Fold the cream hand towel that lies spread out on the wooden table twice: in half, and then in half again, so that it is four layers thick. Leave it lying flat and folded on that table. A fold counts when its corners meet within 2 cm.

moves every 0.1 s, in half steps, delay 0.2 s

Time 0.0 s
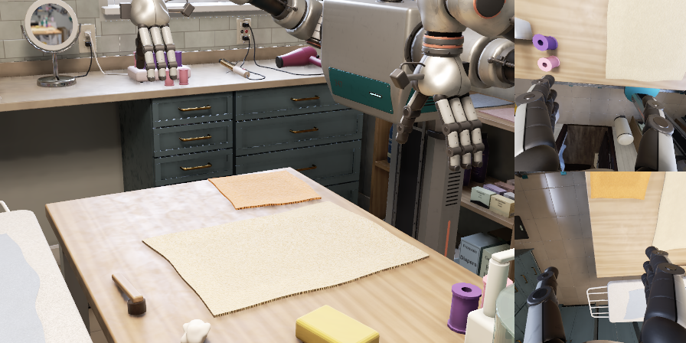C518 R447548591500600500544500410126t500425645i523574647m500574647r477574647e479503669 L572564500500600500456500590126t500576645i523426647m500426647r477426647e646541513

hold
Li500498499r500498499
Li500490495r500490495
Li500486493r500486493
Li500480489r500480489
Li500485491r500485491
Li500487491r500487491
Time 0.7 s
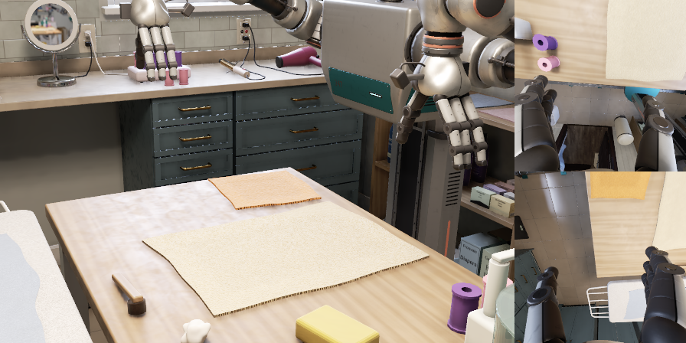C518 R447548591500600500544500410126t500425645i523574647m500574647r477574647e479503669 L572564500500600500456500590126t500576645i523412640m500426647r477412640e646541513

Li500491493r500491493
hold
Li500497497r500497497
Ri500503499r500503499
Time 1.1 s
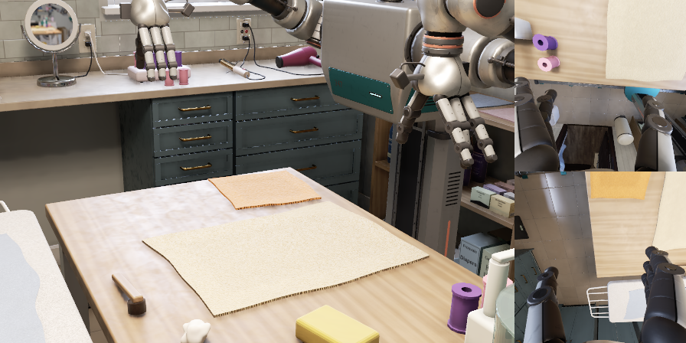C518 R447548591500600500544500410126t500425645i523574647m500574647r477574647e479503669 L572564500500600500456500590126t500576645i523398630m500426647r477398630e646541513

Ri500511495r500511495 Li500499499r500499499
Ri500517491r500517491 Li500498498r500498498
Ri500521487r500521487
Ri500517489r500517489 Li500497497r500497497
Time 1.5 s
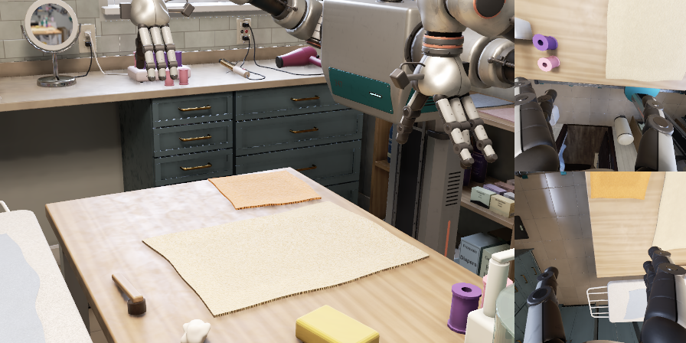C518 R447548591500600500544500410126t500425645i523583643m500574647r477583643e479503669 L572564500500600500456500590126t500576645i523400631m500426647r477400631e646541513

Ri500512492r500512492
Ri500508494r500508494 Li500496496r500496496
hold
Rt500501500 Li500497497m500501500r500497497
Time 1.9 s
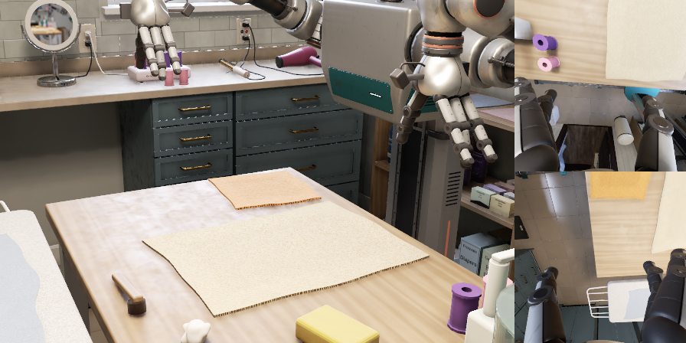C518 R447548591500600500544500410126t500424645i523602630m500574647r477602630e479503669 L572564500500600500456500590126t500576645i523400631m500426647r477400632e646541513

R501500506500494500500t500506500m500494500 Lt500494500m500506500
R505500514500484500500t500512500m500489500 Lt500488500m500512500
R508502523500474500500t500511500m500489500 Lt500489500i500497497m500512500r500497497
R511504531500466498500t500510499m500490499 Lt500490499m500511499
R513506535500460498500t500508499m500489499 Lt500493500i500497497m500511500r500497497
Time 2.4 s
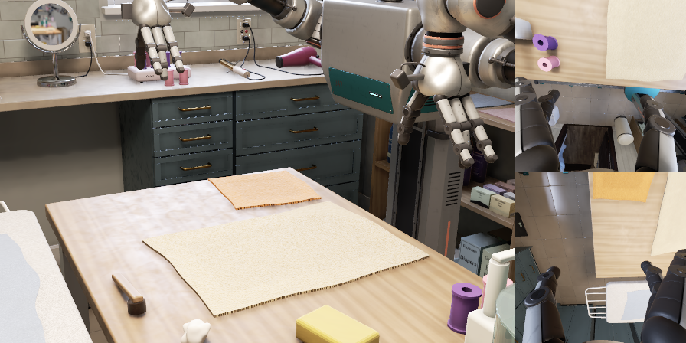C518 R447548593500600500551500414115t500432646i523603629m500565647r477603629e477503673 L572564500500600500456500590115t500568646i523400632m500435647r477400632e646541513

R513510535500458498500t500506500m500489500e480498548 Lt500494500m500511500
R511512533500460498500t500506500m500488500 Lt500494500m500512500
R511514531500460498500t500506500m500487500 Lt500493499m500512500
R511516531500458498500t500508500m500489500 Lt500492499m500510500
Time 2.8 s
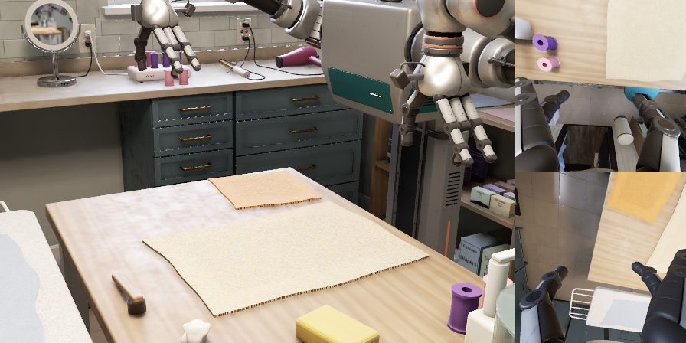C518 R450550600501600500575500433094t500441645i523603629m500553647r477603629e472503683 L572564500500600500456500590093t500559646i523401632m500448647r477401632e646541513

R511520531500458498500t500508500m500495500 Lt500492499m500505500
R509522531500460498500t500509500m500497500 Lt500491500m500503500
R509524529500460498500t500509500e487510535 Lt500491500
R512528527500460498500t500502500 Lt500501500m500503500
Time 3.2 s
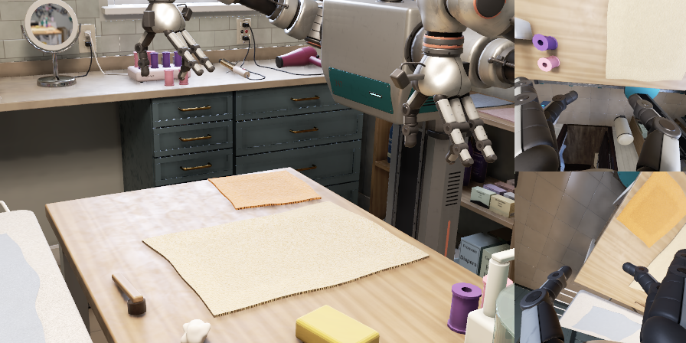C518 R453555608501600500593499464074t500450645i523603629m500541647r477603629e467506692 L572564500500600500456500590074t500550645i523401632m500459647r477401633e646541513

R510530527500460500500t500505500i500499501m500486499r500499501 Lt500494500i500498498m500515498r500498498
R510532527500460500500t500500499i500500499m500499500r500500499 Lt500499500i500496497m500501500r500496497
R508534525500460498500t500503499m500502500 Lt500496500m500497500
R508538525500458498500t500503500i500500499m500501500r500500499 Lt500496500
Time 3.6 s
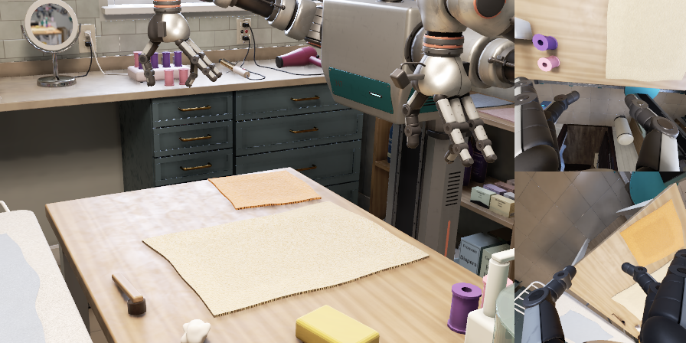C518 R455560613501600500600499490063t500454645i523602629m500535646r477602629e464510699 L572564500500600500456500590062t500546645i523402633m500466646r477402633e646541513

R508540523500458498500t500504500i500504497m500503500r500504497e490522525
R508544523500460498500t500503500i500504496r500504496
R508546523500460500500i500504496r500504496 Lt500499500
R508544521500464500500i500504497r500504497
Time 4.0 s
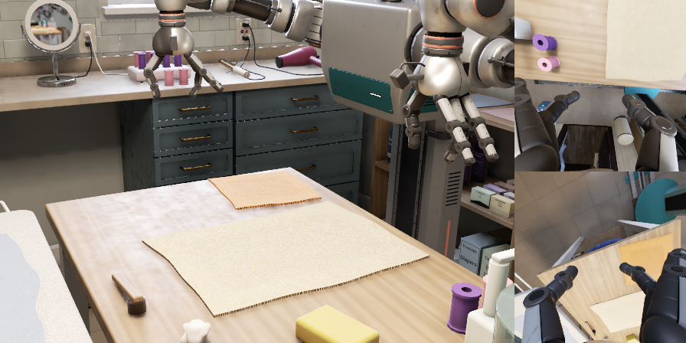C518 R457569619503600501597497522063t500457645i523600632m500538646r477600632e462516704 L572564500500600500456500590064t500542645i523398629m500461646r477398629e646541513

R507538517500468498500i500502498r500502498
R505534512500478498500i500503497r500503497
R505532510i500501499r500501499
R501522506
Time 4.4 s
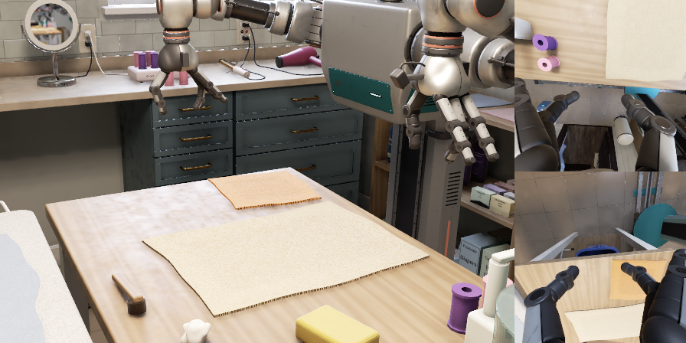C518 R458578623503600501588497547063t500458645i523602630m500539646r477602630e460521708 L572564500500600500456500590064t500542645i523398629m500460646r477398629e646541513

hold
hold
hold
R502500500
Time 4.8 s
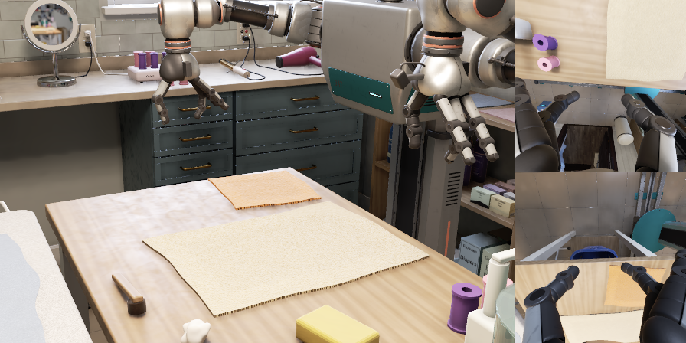C518 R459582624503600502588497548063t500458645i523603629m500539646r477603629e459523709 L572564500500600500456500590064t500542645i523398629m500460646r477398629e646541513

L500502500502498500500
L500506500502494502500
L502512500504490502500
L502516500506488503500
L502520500508484503500
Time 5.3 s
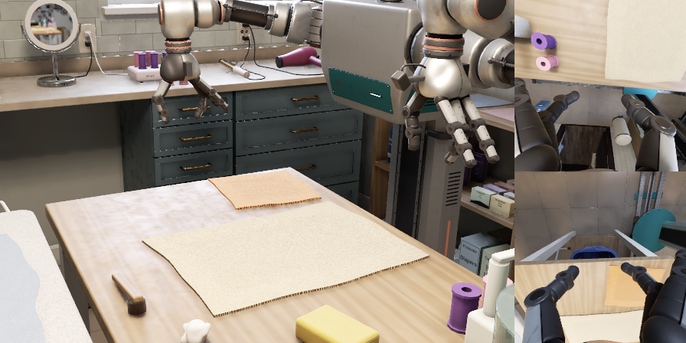C518 R459582624503600502588497548063t500458645i523603629m500539646r477603629e459523709 L572565500499600502453498588064t500542645i523398629m500460646r477398629e646542513

L500524502510480505500e504526504
Re502492502 L496528504512478505500e502534504
L493532505514476505500e502536504
L489536507518474506500e498540504
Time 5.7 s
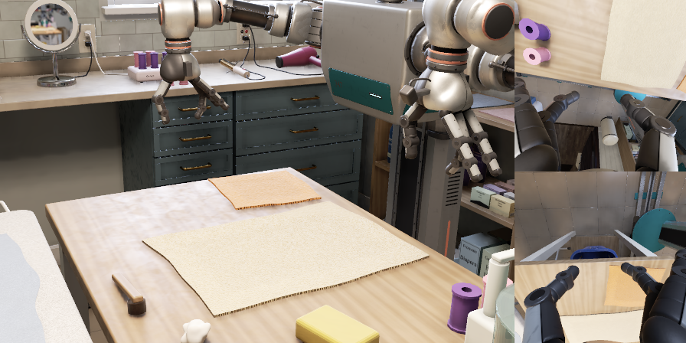C518 R459582624503600502588497548063t500458645i523603629m500539646r477603629e460523709 L571570500495600508441490580064t500542645i523398629m500460646r477398629e647547514

L483542513520470506500e494544503
R498500500 L475542516520470506500e490544503
L468544521522470504500e484550503
L457544528526472502500e476554502
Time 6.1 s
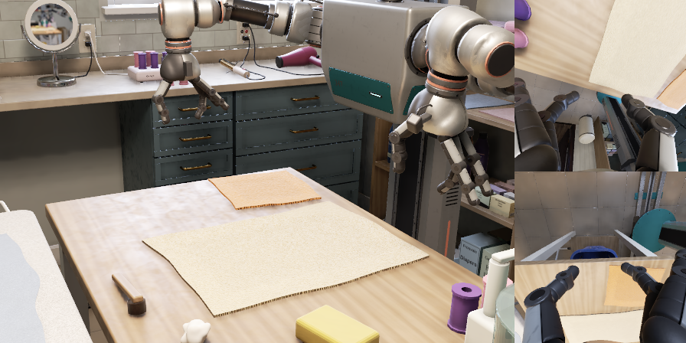C518 R459582624503600502588497548063t500458645i523603629m500539646r477603629e460522709 L568579503488597521426478563064t500542645i523398629m500460646r477398629e646556515

L447544535526472502500e466556501
L436542541526472500500e458556500
L427538550528476498500e448554499
L419532557528478496500e438548499
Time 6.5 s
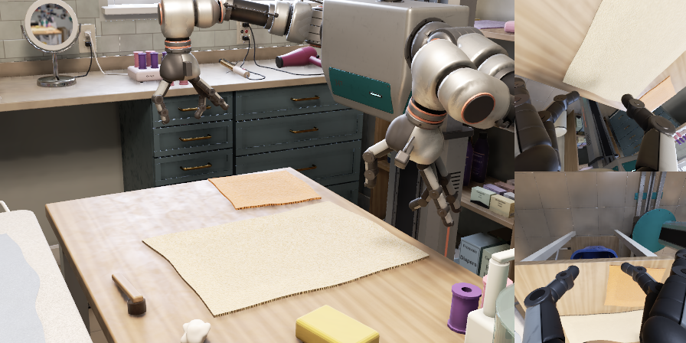C518 R459582624503600502588497548063t500458645i523603629m500539646r477603629e460522709 L556588511481591536414467540064t500542645i523398629m500460646r477398629e639568515

L412526565527480494500e430542498
L405518572525482492500e422536497
L403510580523484490500e414526496
L402502586521488486500e408514496
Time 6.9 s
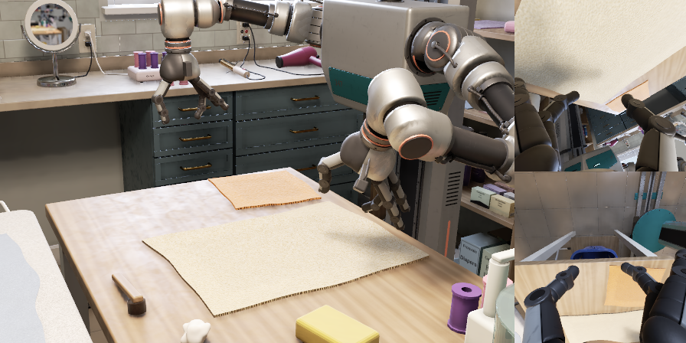C518 R459582624503600502588497548063t500458645i523603629m500539646r477603629e460522709 L537594526479584551408466519064t500542645i523398629m500460646r477398629e623577514

L404494590518490483500e402502497
L407488594512490483500e400492499
L415484595506492482500e402480499
L423482596502492480500e402468501
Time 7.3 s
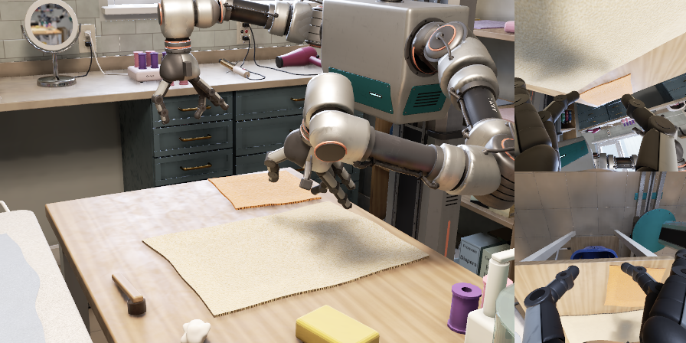C518 R459582624503600502588497548063t500458645i523603629m500539646r477603629e460522709 L516593546485579559403476507064t500542645i523398629m500460646r477398629e601578513

L432480592498492480500e401456505
L440480587492490479500e407446508
L449480580488488479500e415436509
L455482572484488480500e419430513
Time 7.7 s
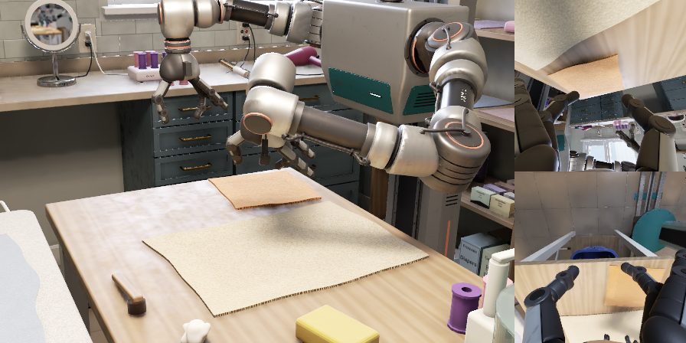C518 R459582624503600502588497548063t500458645i523603629m500539646r477603629e460522709 L500589566495582557400493502064t500542645i523398629m500460646r477398629e579569514

L463486561479486482500e428428516
L469490552477484484500e438420517
L474492540477484486500e448418518
L477492528475482490500e452422522
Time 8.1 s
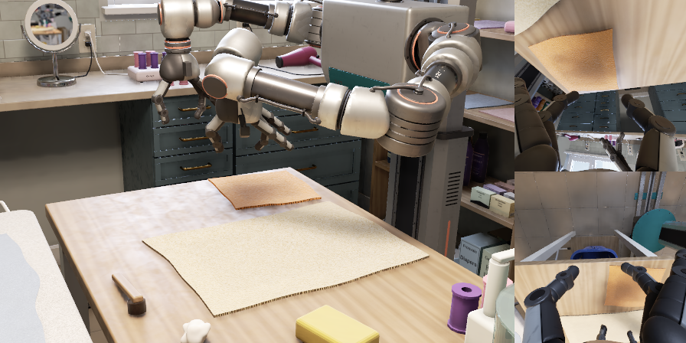C518 R459582624503600502588497548063t500458645i523603629m500539646r477603629e460522709 L491586581503591542401508489064t500542645i523398629m500460646r477398629e563552518

Re500500502 L480492518475480492500e462424523
L483492509475480492500e468426523
L486492501474480494500e474430524
L486492495476480498500e482432523
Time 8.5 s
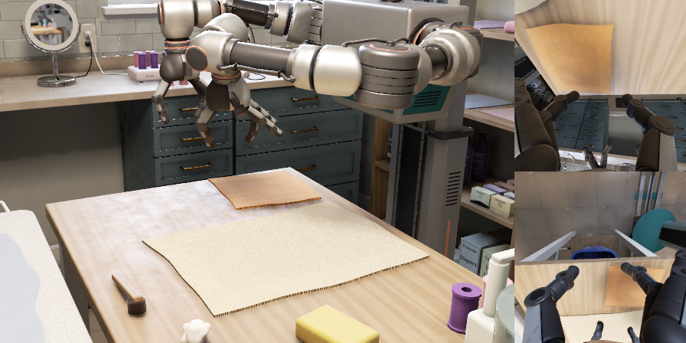C518 R459582624503600502588497548063t500458645i523603629m500539646r477603629e460522709 L487585584504596526404511475064t500542645i523398629m500460646r477398629e554536523

L489492491478482498500e486440521
L491492489482484498500e488446521
L491494487484486501500e492456517
L493494487486488501500e497464514
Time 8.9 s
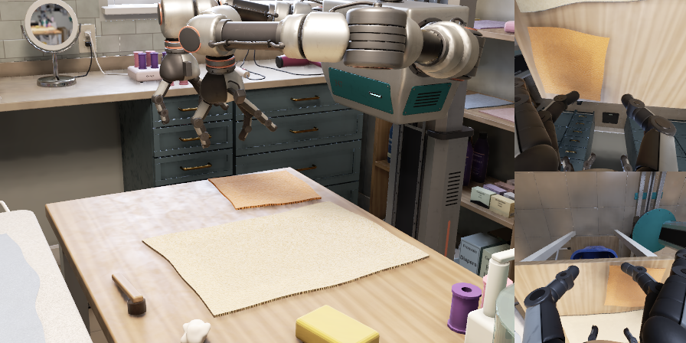C518 R459582624503600502588497548063t500458645i523603629m500539646r477603629e460522709 L485583582504599510409508460064t500542645i523398629m500460646r477398629e550522528

L495494490490490501500e497472512
L497494492494492501500e497482508
L498498496496496500500
hold
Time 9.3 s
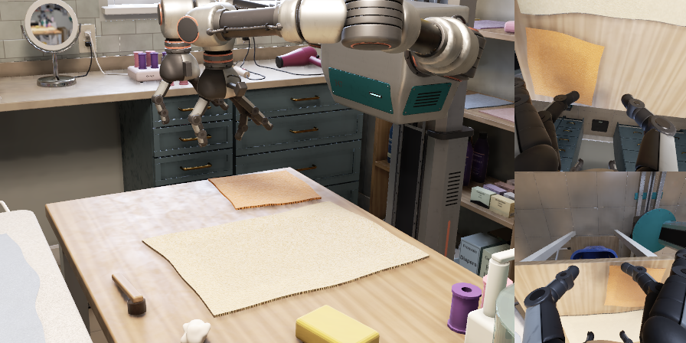C518 R459582624503600502588497548063t500458645i523603629m500539646r477603629e460522709 L484582579503600502412503452064t500542645i523398629m500460646r477398629e550516530

L500500500
hold
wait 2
B500505500
B500514500
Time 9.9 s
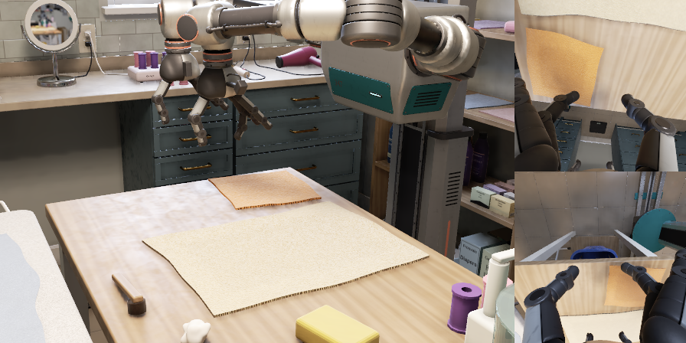C518 R459582624503600502588497548063t500458645i523603629m500539646r477603629e460522709 L484582579503600502413503452064t500542645i523398629m500460646r477398629e549516530

B500525500
B500535500
B500544500
B500552500
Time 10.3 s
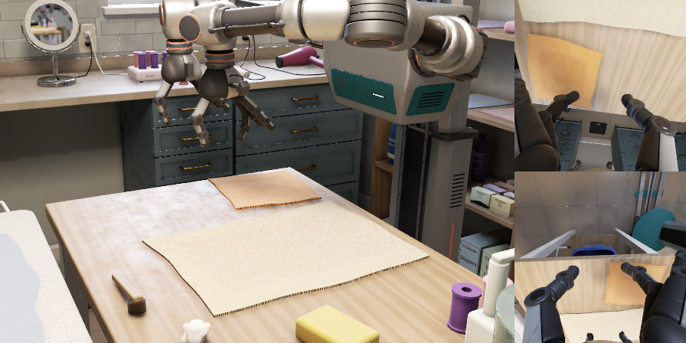C518 R462582618503600501588497548063t500458645i523603629m500539646r477603629e464522700 L487582573503600501413503452064t500542645i523398629m500460646r477398629e554516522

B501557500
B501562500
B500565500
B500567500
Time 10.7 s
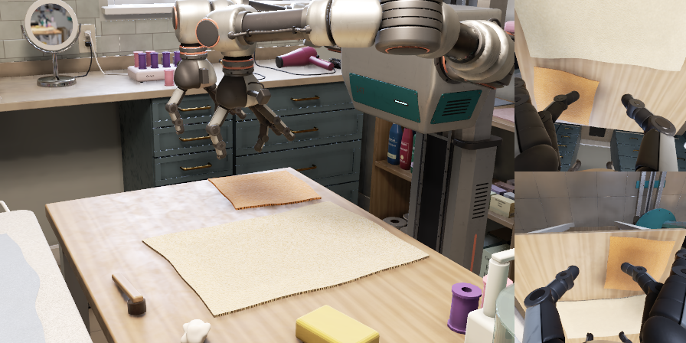C518 R472582596503600501588497548063t500458645i523603629m500539646r477603629e475522678 L497582551503600502413503452064t500542645i523398629m500460646r477398629e564516499

B500566500
B500565500
B500561500
B500557500
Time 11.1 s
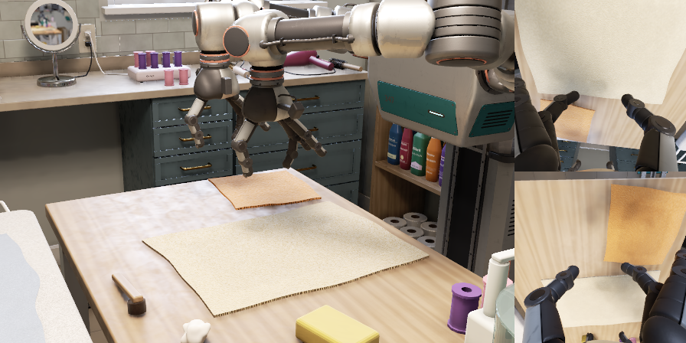C518 R486582569503600502588497548063t500458645i523603629m500539646r477603629e488522651 L510582524503600502413503452064t500542645i523398629m500460646r477398629e578516473

B500551500
B501543500
B501534500
B499525500
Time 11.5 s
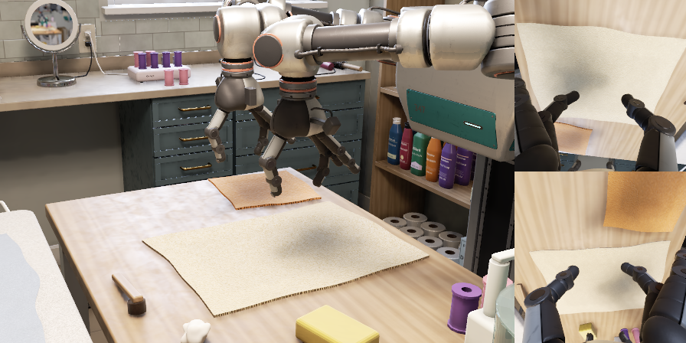C518 R496582547503600502588497548063t500458645i523603629m500539646r477603629e497522631 L521582502503600502413503452064t500542645i523398629m500460646r477398629e587516452

B499515500
hold
hold
hold
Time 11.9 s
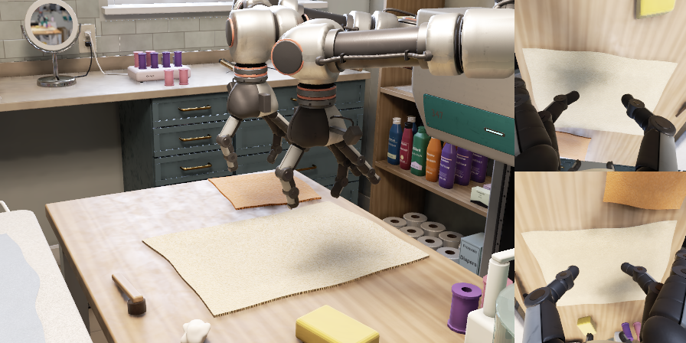C518 R501582539503600502588497548063t500458645i523603629m500539646r477603629e501522624 L525582494503600502413503452064t500542645i523398629m500460646r477398629e591516445

hold
hold
hold
hold
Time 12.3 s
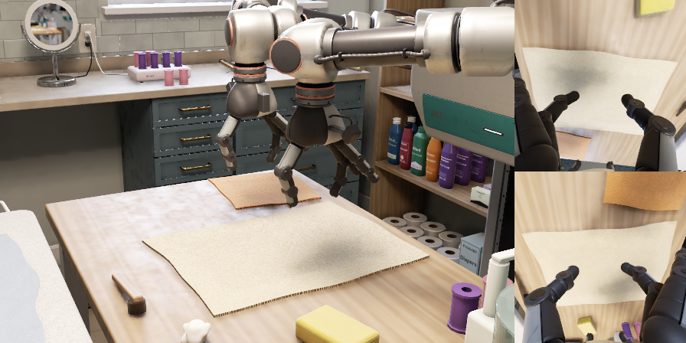C518 R500582540503600502588497548063t500458645i523603629m500539646r477603629e501522624 L525582495503600502413503452064t500542645i523398629m500460646r477398629e591516446

hold
hold
L500500500
R502506500 L502506500
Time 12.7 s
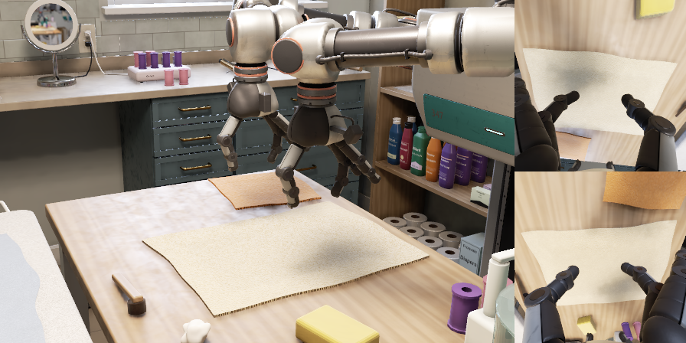C518 R500582539503600502588497548063t500458645i523603629m500539646r477603629e501522624 L525582494503600502413503452064t500542645i523398629m500460646r477398629e591516446

R504534500 L506534499
R508566503 L510566497
R508588503 L510590497
R508598501e494548497 L510598499
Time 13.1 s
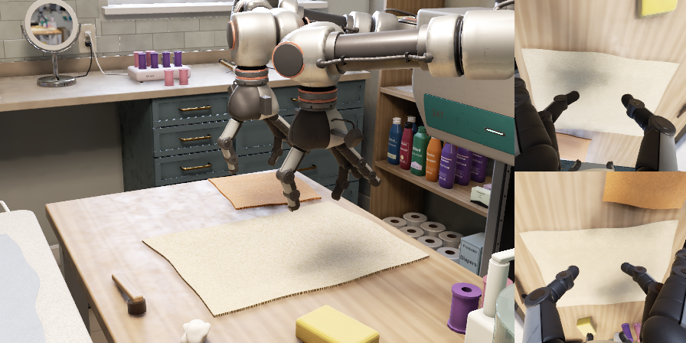C518 R501587539503600502588497548064t500458645i523603629m500539646r477603629e500526624 L526587494503600502413503452064t500542645i523398629m500460646r477398629e591519445

R506586501e496542496 L508586499
R504566502e498530500 L504566498
R502546502e498526498 L502546500
R502528500e500516500 L502528500
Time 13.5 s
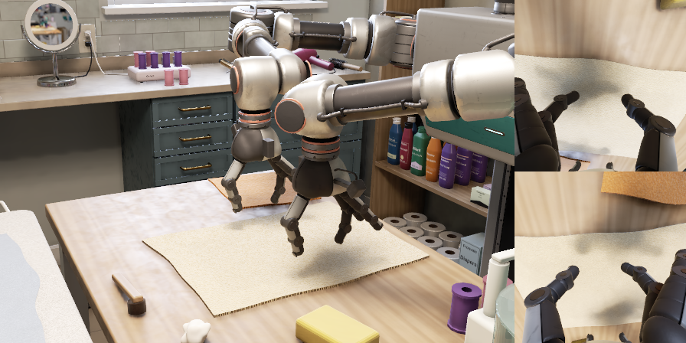C518 R502606540503600502588496548064t500458645i523603629m500539646r477603629e499535624 L528606494503600502413504452064t500542645i523398629m500460646r477398629e589528444

R500514500 L502514500
R500504500
L498496500
hold
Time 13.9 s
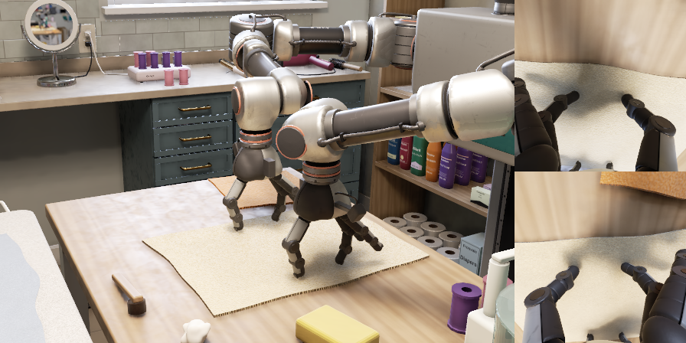C518 R502612540503600502588497548064t500458645i523603629m500539646r477603629e499538623 L528612494503600502413503452064t500542645i523398629m500460646r477398629e589530444

R500502502
R500504500 L500504500
R500506500 L500506500
R500506500 L500508500
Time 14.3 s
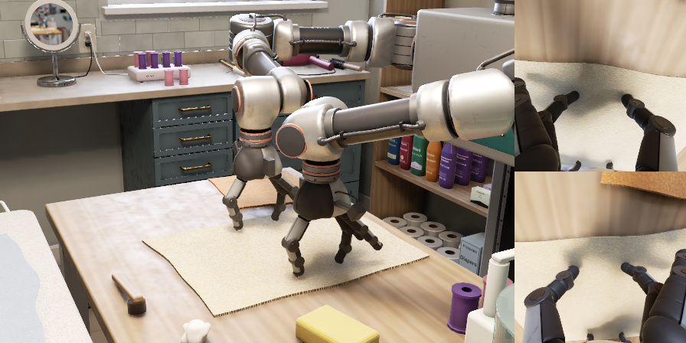C518 R502612540503600502588497548064t500458645i523603629m500539646r477603629e499538624 L528612494503600502413503452064t500542645i523398629m500460646r477398629e589531444

R500506500 L500508500
R500506500 L500508500
R500506500
R500506500 L500506500500500500500
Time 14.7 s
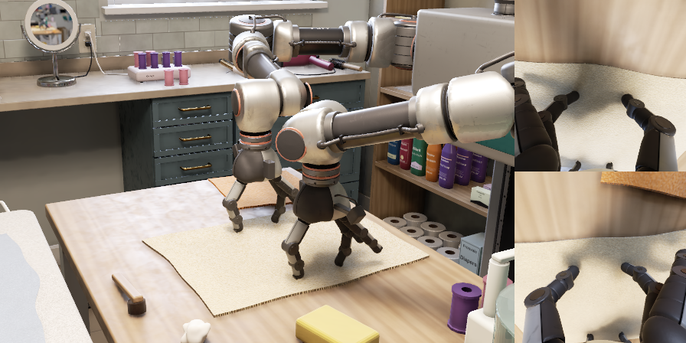C518 R503613540503600502588497548063t500458645i523603629m500539646r477603629e499538623 L528613494503600502413503452064t500542645i523398629m500460646r477398629e589531444

R500506500
R500508500
Rm500501500
Rt500500501
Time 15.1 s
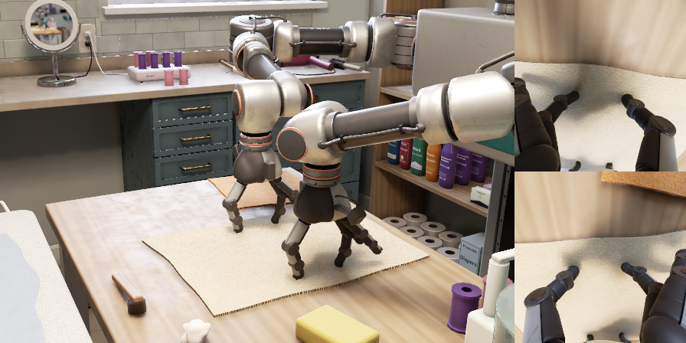C518 R502613540502600501588498548064t500459645i523603629m500540646r477603629e499539624 L528613494502600501413502452064t500542645i523398629m500460646r477398629e589531444

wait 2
Rt500503500m500497500 Lt500497500m500503500
Rt500505500m500495500 L500506500t500495500m500505500
hold
Rm500495500 Lm500505500
Rt500505500m500495500 Lt500495500m500505500
Lm500505500
